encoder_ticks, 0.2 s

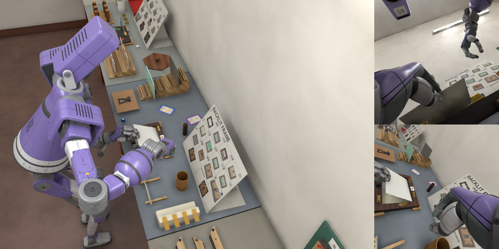R joints -8 89 25 130 90 -43 -9, 402 -251 182, 6 6 -100, 70 71 9, 16, tips 15 32 125, 21 62 126, 4 62 125, -13 63 121. L joints 33 31 -90 104 -109 -80 115, 324 -13 71, 93 -28 -24, -23 6 -97, 0, tips 15 -42 124, 21 -55 125, 4 -53 124, -12 -50 122. Torso joints 443. Base. Camera 150 -1142 1388, 25 63 -73, 95 -32 4
1951,3055,2337,3522,3069,1557,1948,16,15,32,125,21,62,126,4,62,125,-13,63,121,2428,2400,1028,3226,805,1139,3352,0,15,-42,124,21,-55,125,4,-53,124,-12,-50,122,443,0,0,2048

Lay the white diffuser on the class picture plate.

1951,3056,2337,3522,3069,1557,1949,16,15,32,125,21,62,126,4,62,125,-13,62,121,2429,2395,1028,3212,802,1146,3330,0,15,-61,116,20,-41,119,5,-48,122,-12,-48,121,443,0,0,2048
